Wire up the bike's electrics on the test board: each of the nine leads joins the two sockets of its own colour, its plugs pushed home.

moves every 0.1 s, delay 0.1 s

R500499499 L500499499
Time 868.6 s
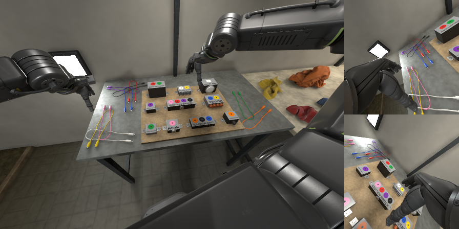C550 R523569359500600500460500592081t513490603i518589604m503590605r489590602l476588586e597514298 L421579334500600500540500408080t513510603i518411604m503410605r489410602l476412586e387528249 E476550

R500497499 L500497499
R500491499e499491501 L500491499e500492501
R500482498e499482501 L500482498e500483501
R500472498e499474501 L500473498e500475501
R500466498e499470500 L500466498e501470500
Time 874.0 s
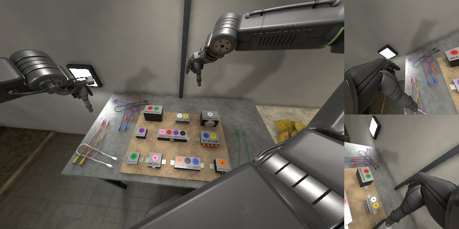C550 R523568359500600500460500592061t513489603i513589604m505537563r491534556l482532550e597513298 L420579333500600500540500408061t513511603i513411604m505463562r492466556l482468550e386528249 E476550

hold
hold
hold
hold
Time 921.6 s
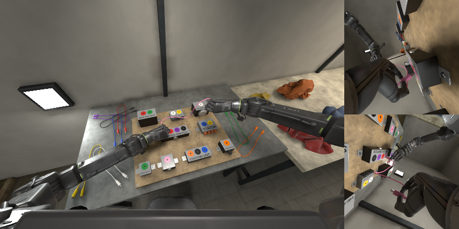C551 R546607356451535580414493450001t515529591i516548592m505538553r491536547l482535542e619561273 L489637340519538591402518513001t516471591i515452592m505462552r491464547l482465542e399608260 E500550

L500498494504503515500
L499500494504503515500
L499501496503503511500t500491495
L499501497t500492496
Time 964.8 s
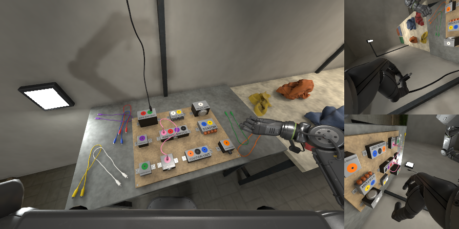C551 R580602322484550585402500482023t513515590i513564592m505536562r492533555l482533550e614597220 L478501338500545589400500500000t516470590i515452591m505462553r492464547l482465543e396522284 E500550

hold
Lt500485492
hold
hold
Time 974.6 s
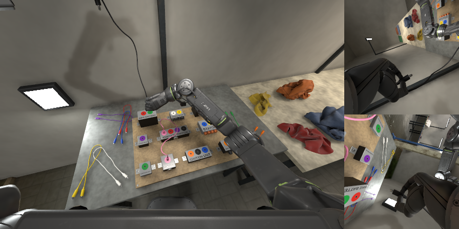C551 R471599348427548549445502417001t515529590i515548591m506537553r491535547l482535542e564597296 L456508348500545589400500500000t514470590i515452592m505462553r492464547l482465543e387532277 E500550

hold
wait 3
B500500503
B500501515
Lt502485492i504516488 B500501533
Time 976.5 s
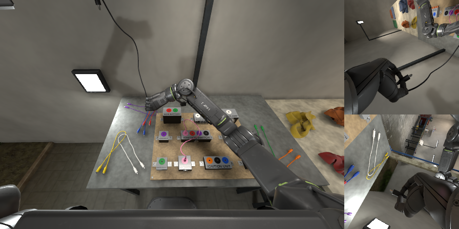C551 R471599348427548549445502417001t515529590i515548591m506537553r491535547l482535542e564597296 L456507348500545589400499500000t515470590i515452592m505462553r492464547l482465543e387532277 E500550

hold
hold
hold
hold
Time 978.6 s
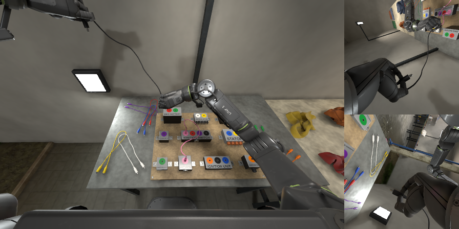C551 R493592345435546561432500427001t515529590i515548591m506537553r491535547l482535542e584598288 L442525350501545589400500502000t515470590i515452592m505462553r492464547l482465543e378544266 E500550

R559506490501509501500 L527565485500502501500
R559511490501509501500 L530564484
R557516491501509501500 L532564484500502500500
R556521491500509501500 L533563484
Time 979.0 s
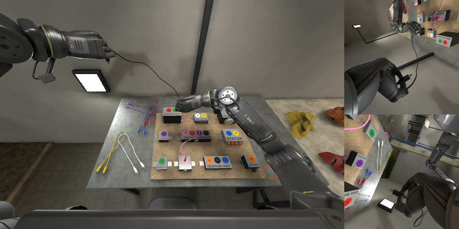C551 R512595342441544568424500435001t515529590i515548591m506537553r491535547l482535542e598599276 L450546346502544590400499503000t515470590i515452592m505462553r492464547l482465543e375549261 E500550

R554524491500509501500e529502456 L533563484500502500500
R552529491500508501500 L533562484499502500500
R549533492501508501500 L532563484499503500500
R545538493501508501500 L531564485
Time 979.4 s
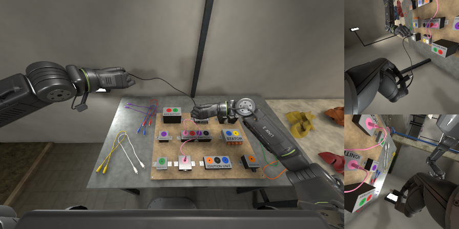C551 R529604340447543573418499442001t515529590i515548591m506537553r491535547l482535542e607600261 L461568341504545589400499505000t515470590i515452592m505462553r492464547l482465543e375555262 E500550

R541541493501508501500 L529564486500502500500
R536542494501508501500 L528565487
R531542494500508500500 L525566488501502500500
R524539495500507500500 L521567489
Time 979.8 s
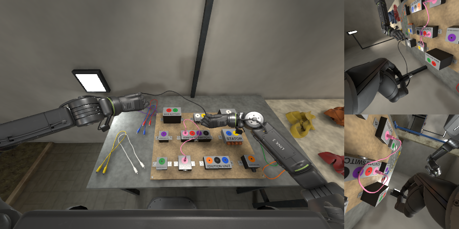C551 R542618338454542578414498450001t515529590i515548591m506537553r491535547l482535542e610601249 L470589337506545589400499507000t515470590i515452592m505462553r492464547l482465543e378566267 E500550

R518535495500505500500 L516568491
R512530497501504500500 L510563493
R508525498500503500500 L506556495
R504519498500502500500 L503544497
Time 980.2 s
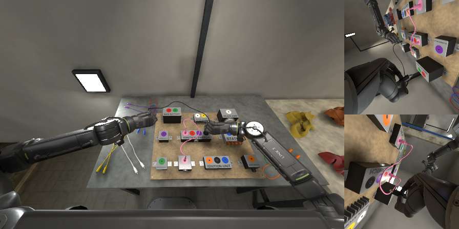C551 R547629337458541581411498454001t515529590i515548591m506537553r491535547l482535542e609604244 L474611335507544589400499508000t515470590i515452592m505462553r492464547l482465543e382579267 E500550

R502514498 L502533497500501500500
R501509498 L500519498
hold
hold
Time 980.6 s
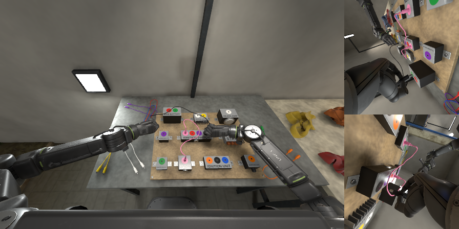C551 R548633337458542581411498455001t515529590i515548591m506537553r491535547l482535542e608606243 L475619335508544589400499509000t515470590i515452592m505462553r492464547l482465543e384584265 E500550

hold
hold
hold
hold
R499499499 L499500499
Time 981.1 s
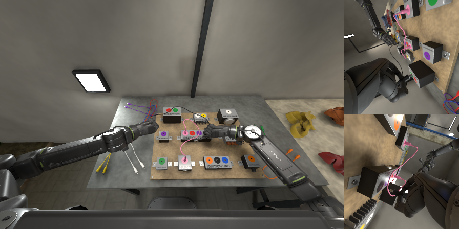C551 R548633337458542581411498455001t515529590i515548591m506537553r491535547l482535542e608606243 L475619335508544589400499509000t515470590i515452592m505462553r492464547l482465543e384584265 E500550

L498500500
hold
hold
L500499499
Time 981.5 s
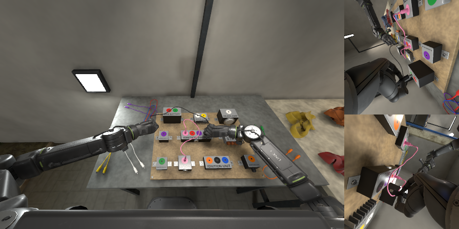C551 R548633337458542581411498455001t515529590i515548591m506537553r491535547l482535542e608606243 L474619335508544589400499509000t515470590i515452592m505462553r492464547l482465543e384584265 E500550

hold
R500499499
hold
R501503499500501502500
R501507499500501504500
R502511499500501505500
R502511500500501505500
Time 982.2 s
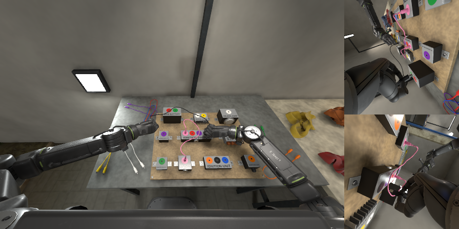C551 R548634337458541581411496456001t515529590i515548591m506537553r491535547l482535542e606607243 L475619335508544589400499509000t515470590i515452592m505462553r492464547l482465543e384584265 E500550

R501510500
R500508500
hold
R500502499
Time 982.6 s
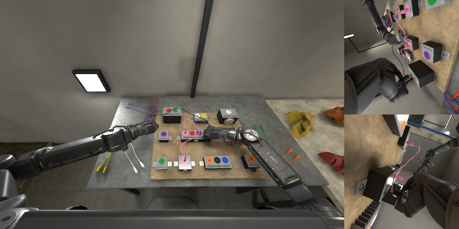C551 R548638337457539581410492456001t515529590i515548591m506537553r491535547l482535542e604609242 L475619335508544589400499509000t515470590i515452592m505462553r492464547l482465543e384584265 E500550

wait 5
R500500499
R500501498
R500503498
R500504499
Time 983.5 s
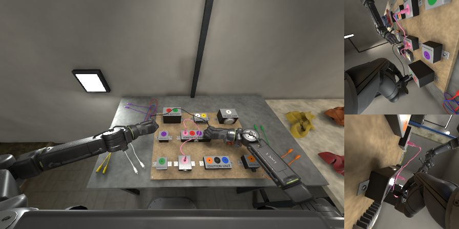C551 R548638337457539581410492456001t515529590i515548591m506537553r491535547l482535542e604609242 L475619335508544589400499509000t515470590i515452592m505462553r492464547l482465543e384584265 E500550

R500505499
R500505499
R500505499
R500505499
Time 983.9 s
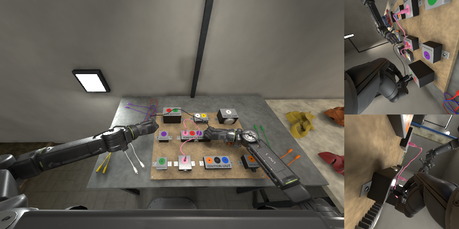C551 R548640337457539581410492456001t514529590i515548591m506537553r491535547l482535542e604610242 L475619335508544589400499509000t515470590i515452592m505462553r492464547l482465543e384584265 E500550

hold
R500504499
hold
hold
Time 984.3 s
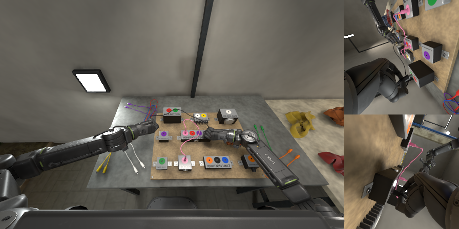C551 R548641337457539581410492456000t513530590i515548592m506537553r491535547l482535542e603610243 L475619336508544589400499509000t515470590i515452592m505462553r492464547l482465543e384584265 E500550

hold
R500502500
hold
Rt505517489i504484489r500501500
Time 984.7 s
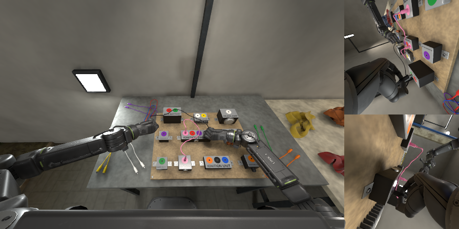C551 R548641337457539581410492456000t513530590i515548592m506537553r491535547l482535542e603610243 L475619336508544589400499509000t515470590i515452592m505462553r492464547l482465543e384584265 E500550

Rt506523483i506478483
R501503500t506524482i506478482
R501505500t506525481i506476481
R501506500
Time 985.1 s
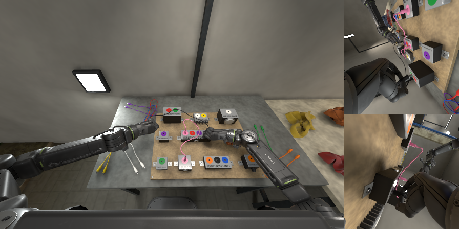C551 R549641338457539581410492456000t513530589i515548592m506537553r491536547l482535542e603610243 L475619336508544589400499509000t515470590i515452592m505462553r492464547l482465543e384584265 E500550

R501507500
R501507500
R501506500
hold
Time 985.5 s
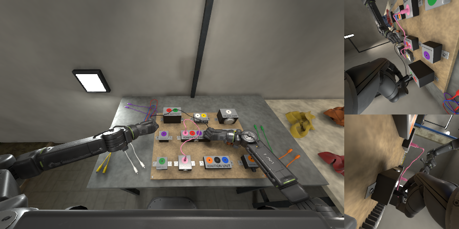C551 R549642338457539581410492456000t513531589i515548592m506537553r491536547l482535542e603611243 L475619336508544589400499509000t515470590i515452592m505462553r492464547l482465543e384584265 E500550

hold
hold
hold
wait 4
R501504500
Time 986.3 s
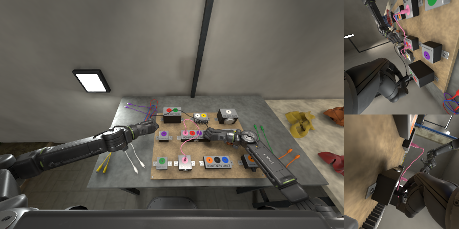C551 R549642338457539581410492456000t513531589i515549592m506537553r491536547l482535542e603611243 L475619336508544589400499509000t515470590i515452592m505462553r492464547l482465543e384584266 E500550

R501502499t506521485i505478484
R500499499t506517489i504482488m500501499
R500497499t505512493i503486492r500501499
R500496499t505509495i502489495
R501495499t504508496i502491496
R501495499t503507497i501493497
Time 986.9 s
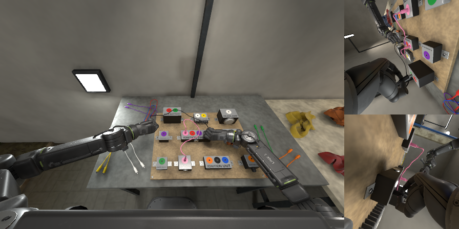C551 R548641337457540581410492456001t515530590i515548592m505538552r491537546l482535542e603610242 L475619335508544589400499509000t515470590i515452592m505462553r492464547l482465543e384584265 E500550

Rt502506497i501494497m500500501r500499500
R500496499
R500497499t500505497i501495497
Ri501495498m500499501r500500501l500500501
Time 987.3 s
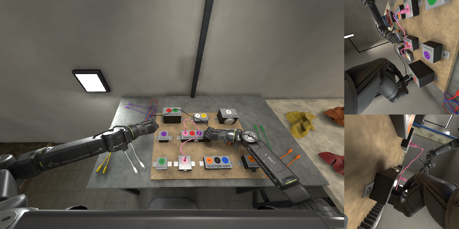C551 R548640337457539581410492456002t517529591i515548592m505538553r492536546l482535542e604610242 L475619335508544589400499509000t515470590i515452592m505462553r492464547l482465543e384584265 E500550

Rt499504498
hold
Rm500500501r500500501l501499501
hold
Rt499503499i500497499 L502499498
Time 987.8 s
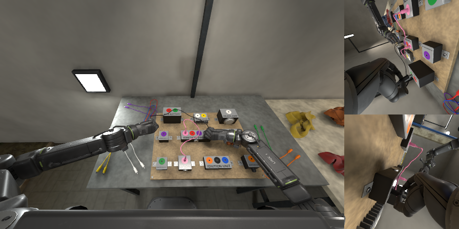C551 R548640337457539581410492456001t517529590i516548593m505538554r492536548l482534544e604610242 L474619335508544589400499509000t515470590i515452592m505462553r492464547l482465543e384584265 E500550

Rt500501500i500499500l500501500 L508497495500502500500
R501497498t500499500i500501500m500500499r500500499 L517496491500504500500
R504491493t500498500i500501500 L529497487500506500500
R508484487500501500500i500502499e510493488 L540500482500507500500e518513520
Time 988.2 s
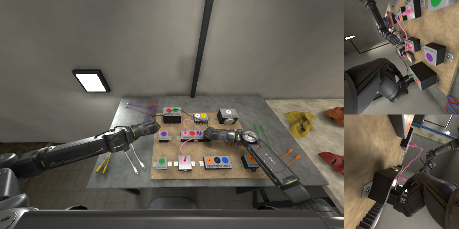C551 R549639337457539581410492456003t517528591i516550593m505538553r492536548l482535544e604609242 L479619333510545589401499512000t515470590i515452592m505462553r492464547l482465543e385585267 E500550

R513475481499502500500t500497500i500503500e517486480 L551503478500508500500
R519467476499504499500t498492500i499509499m500499504r500500502l500499501e523478474 L558505474500508500500
R525460471499505499500t497488501i498513499m500499506r500500503l500498504 L561507473500508500500
R530457467499506498500t497486501i498516498m500499506r500499503l500499503 L562508472500508500500
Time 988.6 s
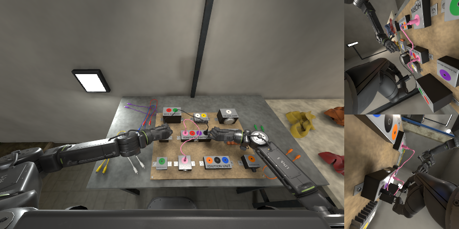C551 R555630330461541583409493460014t515520591i515558592m506537556r492536549l482534545e611602233 L497620326518544588402499521000t515470590i515452592m505462553r492464547l482465543e395593275 E500550

R535458464499506498500t497488501i498512499m500500505r500497504l501498503 L562508472500508500500
R538462462499507498500t498493500r500498503l501499503 L562508472500508500500
R541467460499507498500m500500502r500499504e504473448 L561509472500508500500
R544472459499507498500e494482445 L561510472500508500500
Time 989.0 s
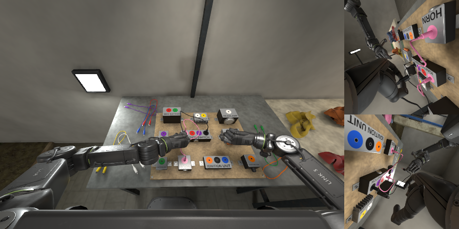C551 R567617318468543585406494468031t513509592i513569591m505536561r492533553l482532549e618590218 L518623317526545586404499529000t515470590i515452592m505462553r492464547l482465543e411603281 E500550

R547477458498508498500m500500501l500500501e485490445 L560510472500508500500
R549482457498508498500e478497447 L560511472500508500500
R550487456498509498500e471506452 L560512473500508500500
R551493456498509497500e469507456 L558514474500508500500
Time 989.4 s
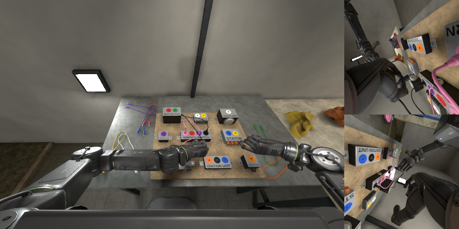C551 R583610305477545586403496476031t512509591i513570591m505536562r492534555l482532550e611588201 L538627309533544583407499537000t515470590i515452592m505462553r492464547l482465543e429610283 E500550

R551499456498510497500 L552514476500508499500
R549504457497510497500 L544514479500508499500
R544508461497509498500 L534515484500507499500
R537511467497509498500 L524515488499506500500
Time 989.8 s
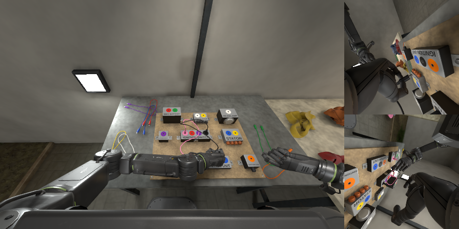C551 R599611291487548587401498487031t512509591i513570591m505536562r492534555l482532550e602589189 L554632302540544580411499545000t515470590i515452592m505462553r492464547l482465543e442613283 E500550

R527513475498507498500 L514515493
R519512483498506499500 L507512496
R510508490499504499500 L502508498500501500500
hold
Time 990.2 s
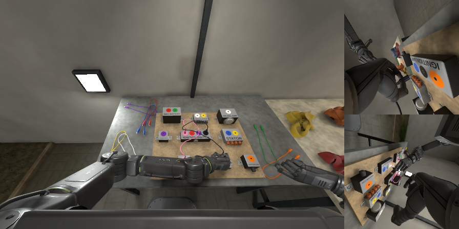C551 R607615285494550586400499493031t512509591i513570591m505536562r492534555l482532550e599588185 L559636300543545579412499548000t515470590i515452592m505462553r492464547l482465543e446614282 E500550

hold
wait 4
L498500500
R498500499
hold
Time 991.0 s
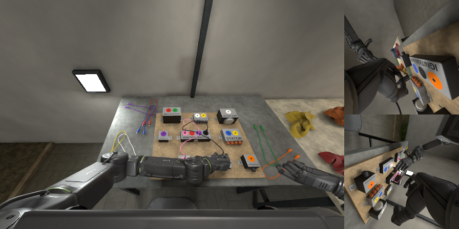C551 R608615284495550586400500494031t512509591i513570591m505536562r492534555l482532550e598588185 L558637300543545579412499548000t515470590i515452592m505462553r492464547l482465543e445614282 E500550

hold
hold
L499503501499500499500
L498507503499499497500
L498510503498499496500
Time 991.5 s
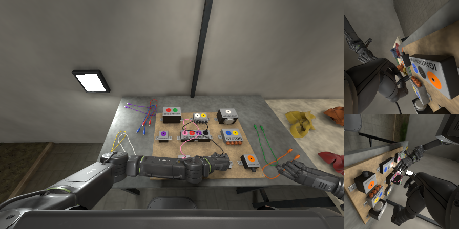C551 R608615284495550586400500494031t512509591i513570591m505536562r492534555l482532550e598588185 L558637300543545578412500548000t515470590i515452592m505462553r492464547l482465543e445615281 E500550

R499499500 L498511502498499496500
L498510501
L498508500
L499505499
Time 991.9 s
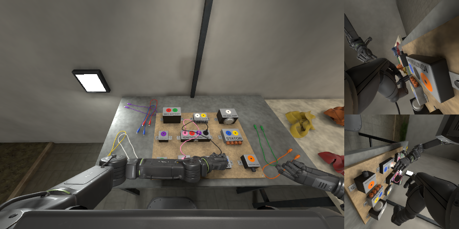C551 R608615284495550586400500494031t512509591i513570591m505536562r492534555l482532550e598588185 L558641301544545578412504547000t515470590i515452592m505462553r492464547l482465543e444617278 E500550

hold
R499499499
hold
hold
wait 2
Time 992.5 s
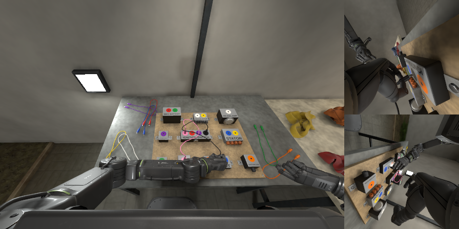C551 R608615284495550586400500494031t512509591i513570591m505536562r492534555l482532550e598588185 L558642301544545578412504547000t515470590i515452592m505462553r492464547l482465543e444617278 E500550

L499500500
L499502500
L499504499
L499504498
L498503497
L497502496
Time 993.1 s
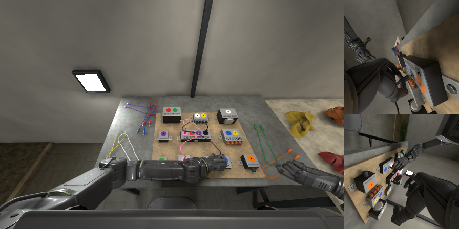C551 R608615284495550586400500494031t512509591i513570591m505536562r492534555l482532550e598588185 L558643301544545578412504547000t514470590i515452592m505462553r492464547l482465543e444618277 E500550

L497502496
L497504497
L498506498
hold
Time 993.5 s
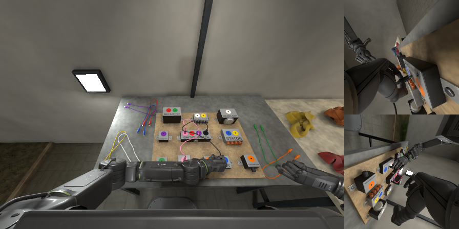C551 R608615284495550586400500494031t512509591i513570591m505536562r492534555l482532550e598588185 L558643300544545578412504547000t513470590i515451592m505462553r492464547l482465543e444618276 E500550

Lt505485492i504516487
hold
hold
hold
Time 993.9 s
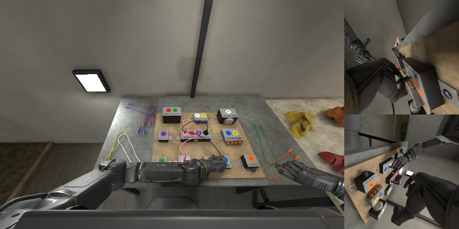C551 R608615285495550586400500494031t512509591i513570591m505536562r492534555l482532550e598588185 L558644300544544578412504547000t513470590i515452592m505462553r492464547l482465543e444618276 E500550

L498503500t506478486i505521481
L498504501t506476483i506523479
L498505501t507475483i507523478
L497507501
L497509501
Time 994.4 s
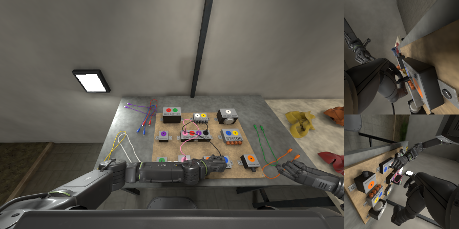C551 R608615285495550586400500494031t512509591i513570591m505536562r492534555l482532550e598588185 L558644300544544578412505547000t513470590i515451592m505462553r492464547l482465543e444618276 E500550

L497510501i507524478
hold
Lt506475480i506524480
hold
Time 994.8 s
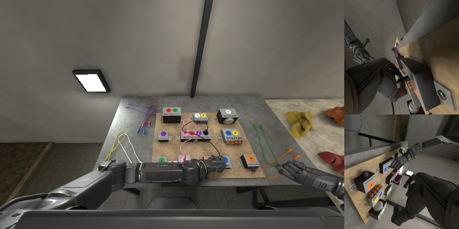C551 R608615285495550587400500494031t512509591i513570591m505536562r492534555l482532550e598588185 L558646300544544578412505547000t513469590i515451592m505462553r492464547l482465543e444619275 E500550

hold
L498501500t505479485i505522484
L499499500t505483489i504518488m500500499r500500499
L500497500t504488492i503514491l500500499
L500495500t503491495i502511494
L499495500t502493496i502509495
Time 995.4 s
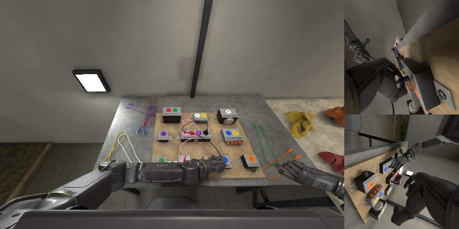C551 R608615284495550586400500494031t512509591i513570591m505536562r492534555l482532550e598588185 L557645300544545578412504547000t514469590i515451592m505462552r492464546l481465542e444619275 E500550

L499494500t501494497i501507497
Lt500494497l500500501
Lt500495497i501506497m500500501
Lt499495497i501505497r500500501
